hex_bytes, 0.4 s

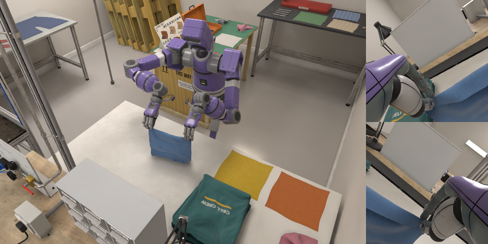R -191 1041 1125, -14 93 -33, -36 -36 -86, 0, tips 16 42 122, 20 56 124, 4 56 123, -12 54 121. L 9 1042 1043, -13 94 -33, 36 35 86, 0, tips 16 -43 123, 20 -57 125, 4 -57 124, -13 -53 122. Base. Camera 2067, -1 67 75, 100 2 0

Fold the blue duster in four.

7FD910A2A8757F87FCFFF8008008008008008008008008008008008007F56F1A2278F7FE802FFF800800800800800800800800800800800800800800800
